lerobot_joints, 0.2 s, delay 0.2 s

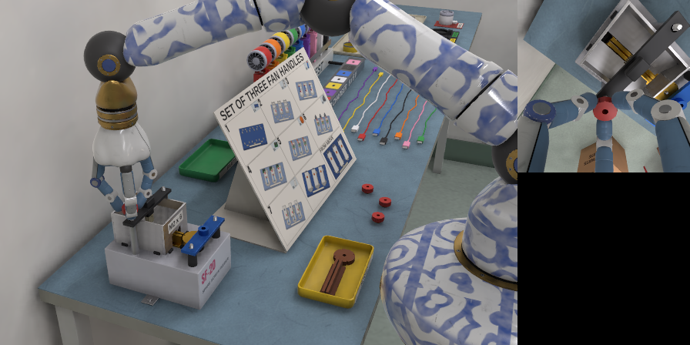R joints 15 59 47 65 -42 72 -160, 645 85 173, 0 -1 -100, -98 -18 0, 20, tips 0 -16 146, 16 9 146, -17 11 146. Torso joints 588. Base. Camera 122 797 714, 33 -81 -49, -92 -38 0
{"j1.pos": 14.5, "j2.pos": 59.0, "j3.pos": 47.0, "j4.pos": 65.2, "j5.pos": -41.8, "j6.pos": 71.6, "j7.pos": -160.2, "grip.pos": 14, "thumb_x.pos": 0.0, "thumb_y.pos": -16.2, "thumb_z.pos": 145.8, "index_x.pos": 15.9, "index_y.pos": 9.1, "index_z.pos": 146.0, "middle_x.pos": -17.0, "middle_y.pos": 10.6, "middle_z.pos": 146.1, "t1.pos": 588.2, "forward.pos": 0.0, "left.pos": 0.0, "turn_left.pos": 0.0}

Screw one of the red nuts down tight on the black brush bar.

{"j1.pos": 14.5, "j2.pos": 59.6, "j3.pos": 46.6, "j4.pos": 65.6, "j5.pos": -42.1, "j6.pos": 70.8, "j7.pos": -160.1, "grip.pos": 4, "thumb_x.pos": 0.0, "thumb_y.pos": -8.2, "thumb_z.pos": 141.8, "index_x.pos": 2.8, "index_y.pos": 3.6, "index_z.pos": 139.7, "middle_x.pos": -2.9, "middle_y.pos": 3.3, "middle_z.pos": 139.1, "t1.pos": 588.2, "forward.pos": 0.0, "left.pos": 0.0, "turn_left.pos": 0.0}
